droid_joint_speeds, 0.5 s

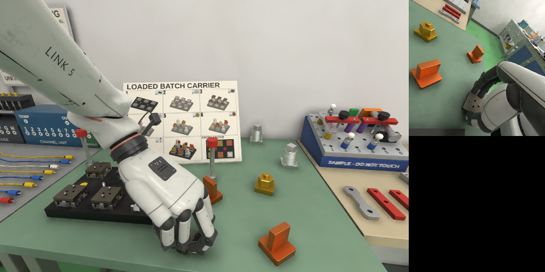R joints -16 -3 129 -59 95 109, 399 -26 841, 1 0 -100, -33 -94 0, 46, tips 21 32 177, 34 99 178, 9 99 177, -14 57 90, -30 56 80. Torso joints 361. Base. Camera 127 -115 1180, 91 13 -40, 14 -99 -1

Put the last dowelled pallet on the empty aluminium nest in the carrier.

[-0.02, -0.10, -0.09, -0.08, 0.21, -0.18, 0.77, 0.000, 0.000, 0.000, 0.000, -0.003, -0.001, 0.000, 0.000, 0.000, 0.000, 0.003, -0.012, -0.001, 0.003, -0.009, 0.000, 0.000, 0.000, 0.000]
